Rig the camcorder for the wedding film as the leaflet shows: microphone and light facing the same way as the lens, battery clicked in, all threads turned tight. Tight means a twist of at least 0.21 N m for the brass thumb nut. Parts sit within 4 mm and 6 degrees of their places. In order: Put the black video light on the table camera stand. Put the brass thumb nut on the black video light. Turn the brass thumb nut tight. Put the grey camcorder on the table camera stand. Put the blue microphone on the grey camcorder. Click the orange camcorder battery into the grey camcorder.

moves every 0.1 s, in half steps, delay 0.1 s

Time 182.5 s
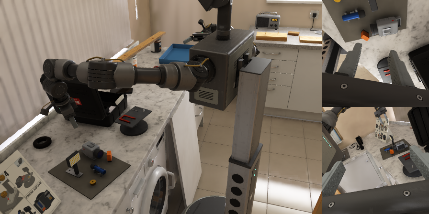C530 R536643673435507424426517565110e633676708 L388687525508598520443488581045e439608489

L467606478470442504500
L471608484473448507500
L480600488479460507500
L489584495486472506500
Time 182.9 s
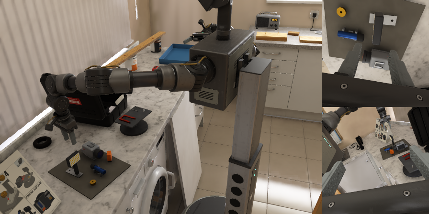C530 R536644673435507424426517565110e633676708 L382708521502600503418500557045e434619495

L497562497495484505500
L498544499
L498524499
L500510500500500500500
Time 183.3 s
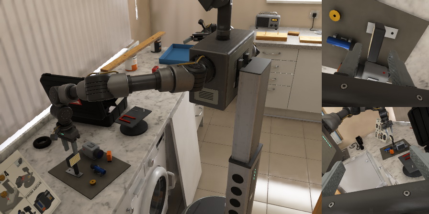C530 R536643673436507424426517565110e633676708 L381718521500600500414500551045e433624497

hold
hold
L501518502500502500500
L501540502e496530505
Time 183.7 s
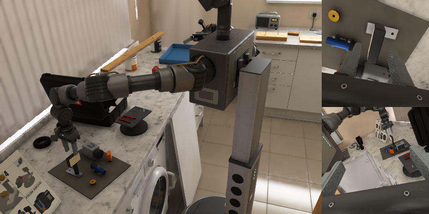C530 R536643673436507424426517565110e633676708 L381719521500600500414500551045e433625497

L499556502e495540511
L498558499e497536512
L500548500e495530509
L502536501500500500465
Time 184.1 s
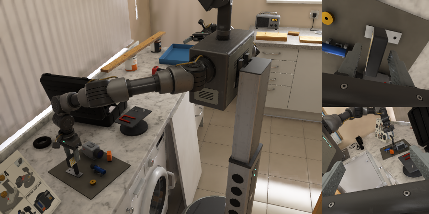C530 R536643673435507424426517565110e633676708 L381731521500600500414500552045e432633500

L502518501
hold
hold
hold
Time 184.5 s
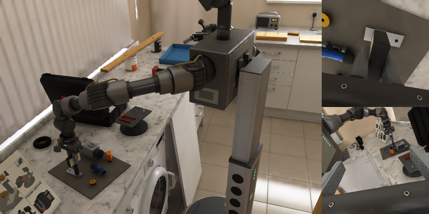C530 R536643673436507424426517565110e633676708 L382733521500600500414500552020e432634500

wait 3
L500496500
L500480500
L501460502
L511436505500506500500
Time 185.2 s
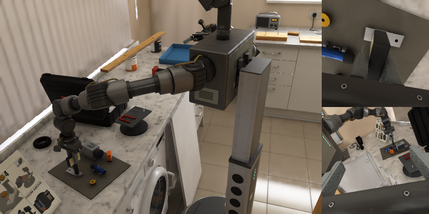C530 R536643673436507424426517565110e633676708 L381731521500600500414500552019e432632499

L522416510500516500500
L542406522500534500500
L559404535500550500500
L570416545500560500500
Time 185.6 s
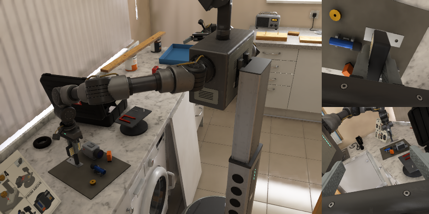C530 R536643673436507424426517565110e633676708 L387714525499600500424499565019e435621491

L575426550499564498500e513454485
L572442554499564498500e509456496
L571450559501566498500e506454508
L568458561501566498500e503452518
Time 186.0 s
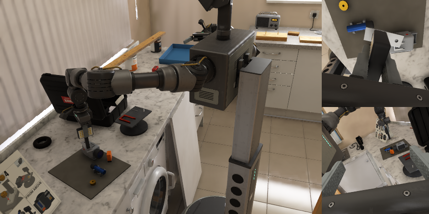C530 R536644673436507424426517565110e633676708 L402700535499600500460500592019e438612489

L566462562501564498500
L563468564501564498500
L561472565501564498500
L556476566498564499500
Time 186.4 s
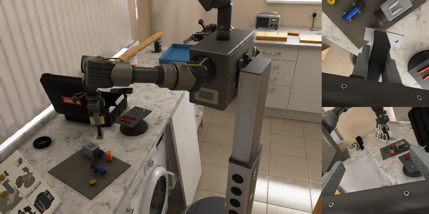C530 R536643673436507424426517565110e633676708 L415692548500600500506500600019e437605495

L554478567500564500500
L551480569501566498500
L549484570501564498500e493472560
L548486572500564500500e495472569
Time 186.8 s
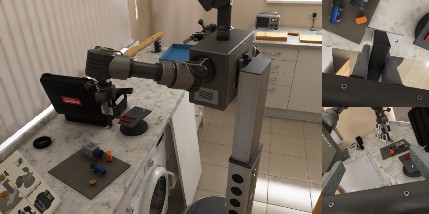C530 R536643673436507424426517565110e633676708 L426688562500600500550500586019e435600506

L546488573500564500500e496476572
L543492577501562498500e498482574
L540494578501562498500
L538496579500564500500
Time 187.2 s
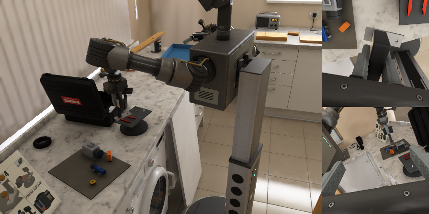C530 R536644673436507424426517565110e633676708 L436686578500600500584500555019e435595522

L537496583500564500500
L535500589500564500500
L534506593502564499500
L531510596502562499500e519498595
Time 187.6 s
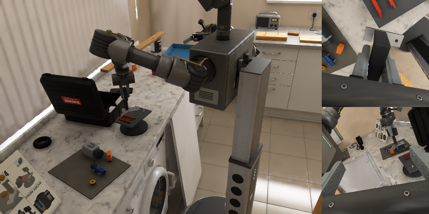C530 R536643673436507424426517565110e633676708 L443686595500600499599500511019e436594541

L528516599500562500500e523504602
L523524604500562500500e525520605
L520532605502558501500
L513540595502550501500
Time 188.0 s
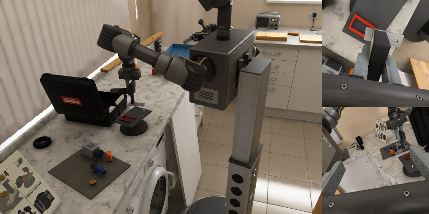C530 R536644673435507424426517565110e633676708 L448690616500600499594499467019e442598563

L507544579502538501500
L502548559502522501500
L500548537502508501500
L498542520
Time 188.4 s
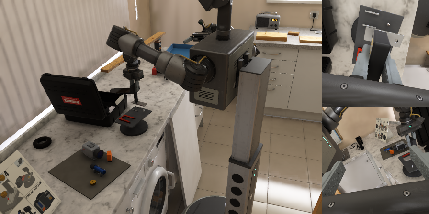C530 R536644673435507424426517565110e633676708 L450699632500600500584500446019e446605576

L498534508
L499518502
hold
L500498500
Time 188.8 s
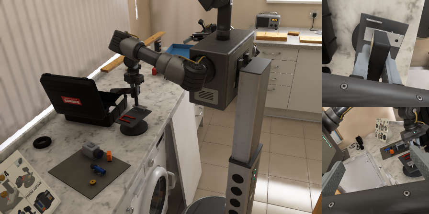C530 R536644673436507424426517565110e633676708 L450705634500600500584500446019e446608578

hold
hold
hold
L499498498
hold
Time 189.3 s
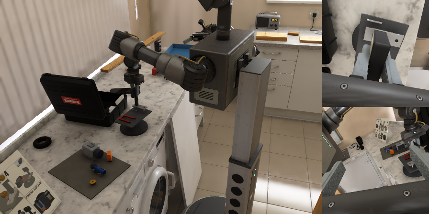C530 R536644673436507424426517565110e633676708 L450705634500600500584500446019e446608578

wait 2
L499500502
L499502504
L498504508
L499504510
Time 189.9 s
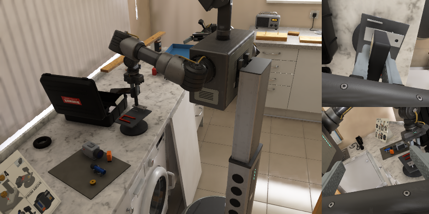C530 R536643673436507424426517565110e633676708 L449706634500600500584500446019e447609579

L500504508
L500506506
L499508504
L499510502
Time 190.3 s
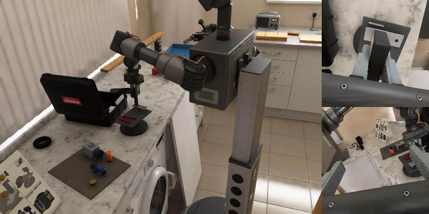C530 R536644673436507424426517565110e633676708 L449707636500600500584500446019e448610580

L498510501
L500510500
L500510500
L500508500
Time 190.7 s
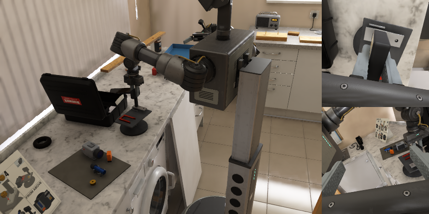C530 R536644673436507424426517565110e633676708 L449709636500600500584500446019e448612581

L500508500
L501510498
L501510498
L500510500
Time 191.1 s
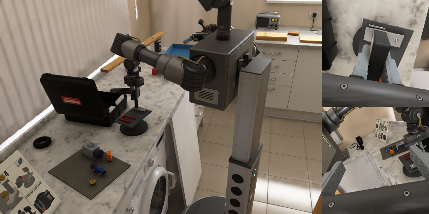C530 R536643673436507424426517565110e633676708 L449711636500600500584500446019e447613581

L500508500
hold
hold
hold
